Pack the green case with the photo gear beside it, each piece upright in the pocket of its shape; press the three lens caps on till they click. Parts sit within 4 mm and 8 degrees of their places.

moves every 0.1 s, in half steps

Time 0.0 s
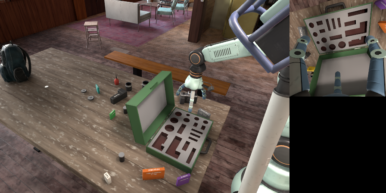C537 R563655449500600500404500471142t500418647i571541647m429541647e620557392

hold
R500492500500502500500
R500480500500504500500t500501500i499500500m501500500
R491476492500510500500t500512500i490494500m510494500
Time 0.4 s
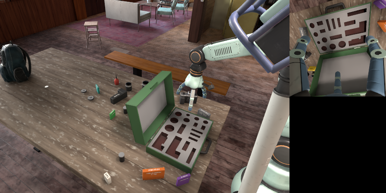C537 R563652448500600500404500473142t500419647i570540647m430540647e620557392

R477480482498514501500
R458488470499520503500t500510499i491495499m509495499
R443496456499524503500t500507499i491495499m509495499
R432500449499528503500t500506500i490495500m510495500
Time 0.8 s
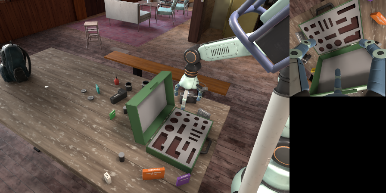C537 R553650441499600499401499489114t500434646i556532646m444532646e619557390

R429504446497528503500t500505500i490494500m510494500
R428512444496526501500t500506500i489494500m511494500
R428516444496524501500t500507500i490494500m510494500
R428522444497524503500t500508500i490494500m510494500
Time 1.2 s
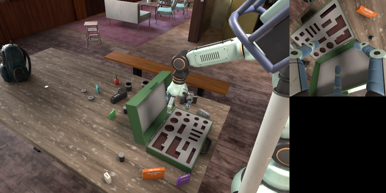C537 R537653429499600498400499509090t500442646i543525647m456525647e611559391

R430526443497522503500t500509500i490494500m510494500
R432528443497520503500t500509500i490494500m510494500
R432530443499520503500t500509500i490494500m510494500
R433532445499520503500t500511500i490494500m510494500
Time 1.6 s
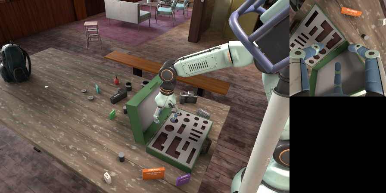C537 R524658418497600497403498523068t500452647i533519647m467519647e601563390

R433534445496518501500t500512500i491495500m509495500
R433536445497518503500t500512500i496497500m504497500
R433538445497518503500t500512500i497498500m503498500
R433540447498518501500t500502500i495497499m505497499
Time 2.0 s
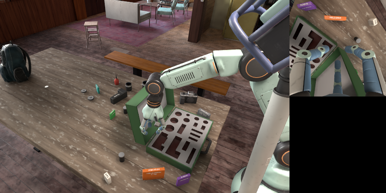C537 R508667404496600496408498538044t500468647i525514647m475514647e589569388

R432540449498518501500t500509497i484491494m516491494
R430544450497518503500t500504499i496498499m504498499
R431544454497518503500t500513496i489494495m511494495
R431544458499518503500t500500502i508505503m492505503
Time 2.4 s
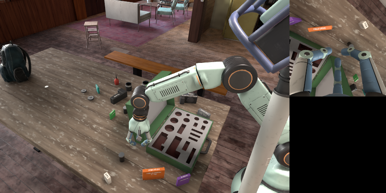C537 R492677393495600495414498551022t500477644i514508643m486508643e576578385

R429546459499518503500
R430550461497518503500
R428552463496520501500
R428552467496520501500
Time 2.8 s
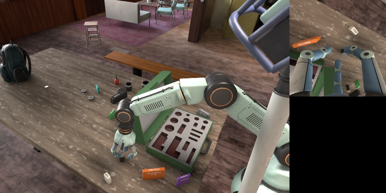C537 R479686386495600494421499561038t500473647i523514646m477514646e563592381

R428554467497520503500
R435554469499518503500
R438552472499516503500
R448546477499514503500
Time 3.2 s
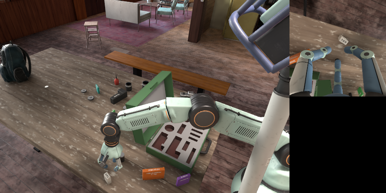C537 R463699378493600494431500573039t500473647i524514647m476514646e552612377

R463542485499512503500
R480536490499508503500
R490530495498504501500
R496520499
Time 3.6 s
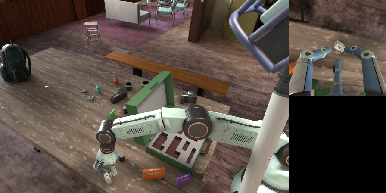C537 R459706376493600493435501576039t500473647i524514647m476514646e548623375

R500510500
hold
hold
R498502501
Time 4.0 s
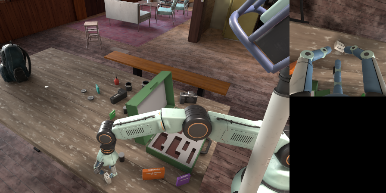C537 R459707376492599493435500576039t500473647i524514647m476514646e548624375

R496512501
R495524504
R494536502
R495544497
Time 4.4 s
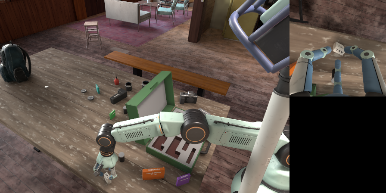C537 R458713377493599493435500576039t500473647i524514647m476514646e547629375

R497540497
R497530499
R500516500
R500506500
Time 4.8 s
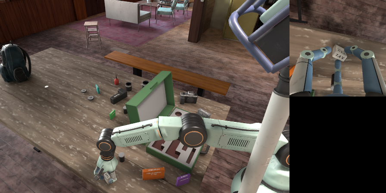C537 R458718376493599493435500576039t500473647i524514647m476514646e546634375

hold
Rt500506500i496498500m504498500
hold
Rt500506500i496497500m504497500
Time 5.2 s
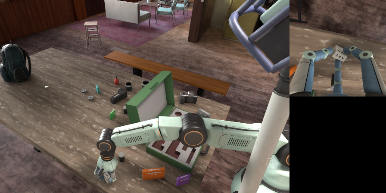C537 R457718376492599493435500576031t500478647i521512647m479512647e546634375

Rt500506500i496497500m504497500
Rt500506500i496497500m504497500
Rt500506500i496498500m504498500
Rt500506500i495498500m505498500
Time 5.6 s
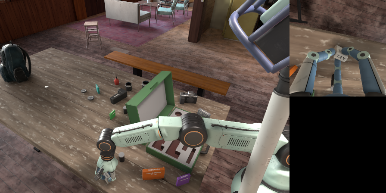C537 R457718376492599493435500576022t500484647i517510647m483510647e546634375

Rt500502499i498499499m502499499
Rt500505497i493496496m507496496
Rt500508495i488493493m512493493
Rt500510494i486492492m514492492
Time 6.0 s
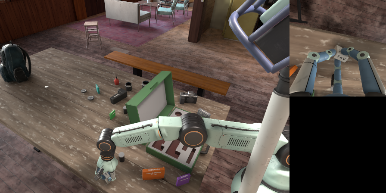C537 R457718376492599493435500576017t500486646i516509646m484509646e546634375

Rt500509495
hold
hold
R501482502500504500500i487494494m513494494
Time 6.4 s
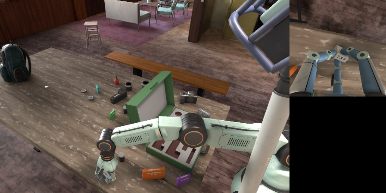C537 R458718376492599493435500576016t500487645i515508646m484508646e546634375

R506466504500508500500
R526460514502514499500
R551462525501520497500
R577458539499524498500
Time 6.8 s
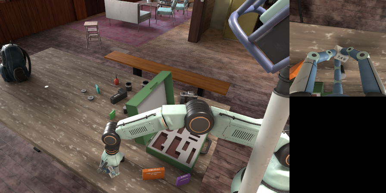C537 R465710380492600495445500584016t500487645i515509646m484508646e550619377

R593458549499528498500
R600458553501530497500
R599462555501528497500m514494493
R598464558501526497500
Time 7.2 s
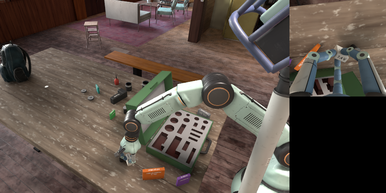C537 R486701392491600497464500593016t500487645i515509646m484508646e563594384

R600468563501526497500
R598472566499524496500
R597472568499522496500
R594474572501520497500
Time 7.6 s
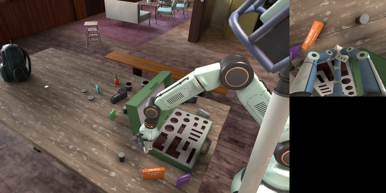C537 R508695407491600498481500598016t500487645i515509646m484508646e577579391

R595476574501520497500
R593478574501520497500
R591480575501520497500
R593482576501520497500t500507497i486494493m515495493
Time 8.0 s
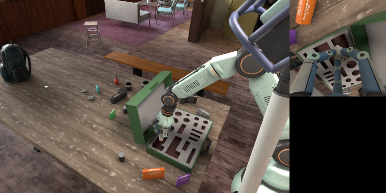C537 R528690423492600500496500600016t500487645i515509646m484509646e592570396

R594484578501520497500
R593488576501522497500
R595492575499522498500
R595498574502524499500
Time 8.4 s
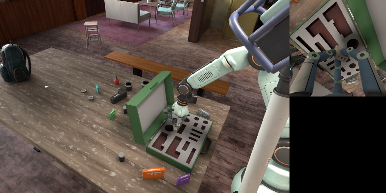C537 R549688439492600501513500599016t500487645i516509646m485509646e604566400

R594504572502526499500
R595514569501528497500
R594524565502528499500
R590534560502530499500
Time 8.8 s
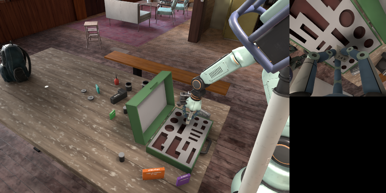C537 R570692454492600504534499594016t500487645i516509646m485509646e612565405

R586542555502532499500
R570542544502528499500
R553540533502522499500
R529536518502514499500i485495493
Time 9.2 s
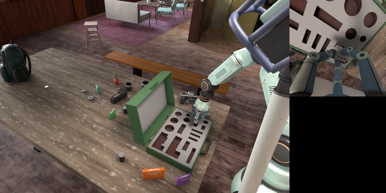C537 R584700462492600506551499586016t500487645i515509646m485509646e615568412

R511534507
R501520502
hold
hold
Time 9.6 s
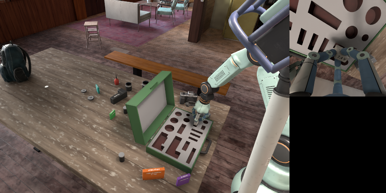C537 R584704463493600506552499585016t500487645i515509646m485509646e614570415

hold
R497502499501502497500
R496504499501502496500
R496506499500502494500
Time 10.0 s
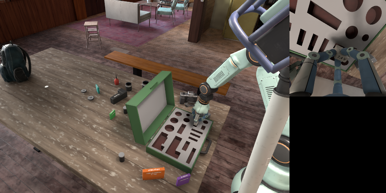C537 R584705463495600507553497585016t500487645i515509646m485509646e613570415

R495506497500500494500
R497508497
R499508498
R500510500
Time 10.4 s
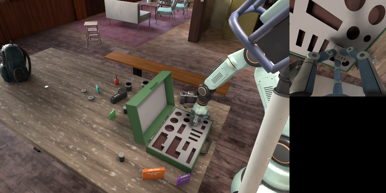C537 R583706462497600506553496585016t500487645i515509646m485509646e611572416

R501510502
R500510500
R500510500t500506497m516495492
R500510500
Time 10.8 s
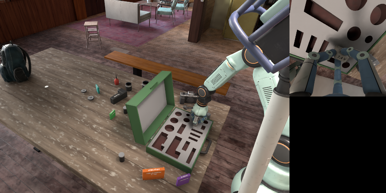C537 R583709462497600506553496585016t500487645i515509646m485509646e611573418

R500510500
R500510500
R500510500
R500510500
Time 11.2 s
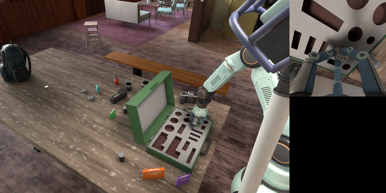C537 R583711462497600507553496585016t500487645i515509646m485509646e610574419

R500510500
R500510500
R500508500
R500504500
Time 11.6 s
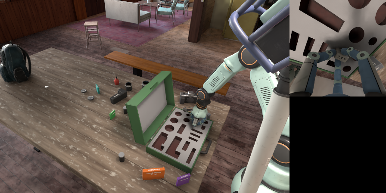C537 R583713462497600506553496585016t500487645i515509646m485509646e609576420

Rt500505498i484495492
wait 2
Rt500503499i492498497m508497497
Rt500500499i499500500m501500500
Rt500498500i502501500m498501500
R500502500t500496500i503502500m497502500
Rt500496500i503502500m497502500
hold
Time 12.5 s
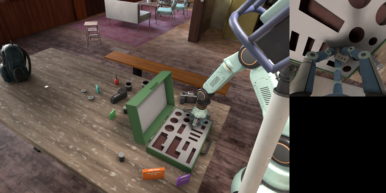C537 R583713462497600507553496585024t500483646i519511646m482511646e609576420

Rt500496500i501500500m499500500
Rt500496501
R502490499t500496501i500501500m500501500
R501472497i500501500m500501500
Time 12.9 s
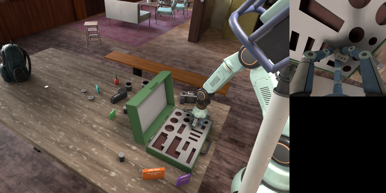C537 R583712462497600507553496585028t500478646i520511646m481511646e609575420

R504456501499492498500t500490500i508505500m492505500
R510450505499482498500
R520456521499468498500
R533464542499450496500
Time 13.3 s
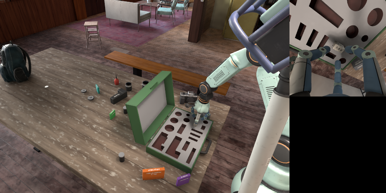C537 R586703464497600506540495591045t500469646i526515646m474515646e614570415

R546476554498440494500
R555490557498436494500
R559504556498436494500
R560514553498436494500
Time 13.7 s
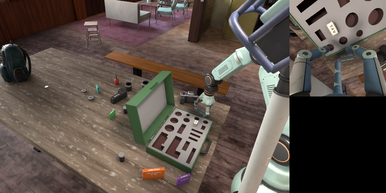C537 R597700476498600503495497600047t500469646i527516646m473516646e619572420

R560520552499436496500
R552524548497436497500
R541524539499442496500
R527522531499450496500
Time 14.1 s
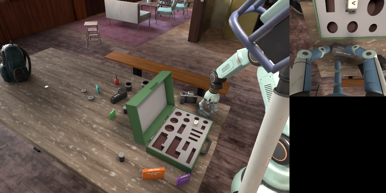C537 R608704485499600501455499589047t500469646i527516646m473516646e622578428

R518522521499464498500
R510524511500478500500
R504520505502488499500
hold
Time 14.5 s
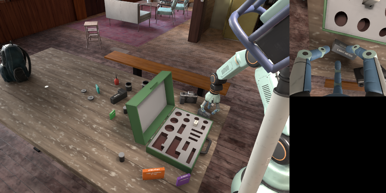C537 R611709489500600500434500576047t500469646i527516646m473516646e623582432

hold
R500500500500500500500
hold
hold
R499520498
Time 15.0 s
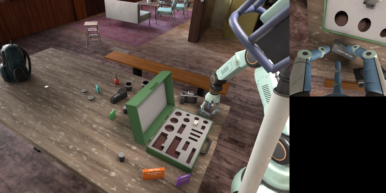C537 R611710489500600500434500575047t500469646i527516646m473516646e623582432

R499538498498500501500
R500538500
R500528500
R502516499
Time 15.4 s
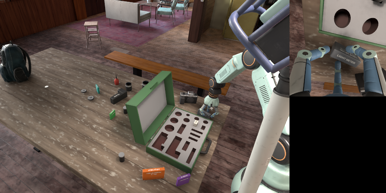C537 R611717489500600499434500575047t500469646i527516646m473516646e622586436

hold
hold
Rt500504500i496498500m504498500
hold
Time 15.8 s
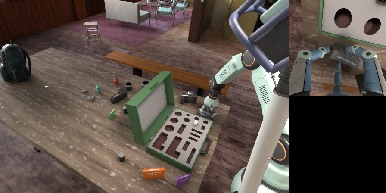C537 R611718489500600499434500575044t500471646i526515646m474515646e622587436

Rt500504500i496498500m504498500
Rt500504500i496498500m504497500
Rt500504500i496498500m504497500
Rt500504500i496498500m504497500
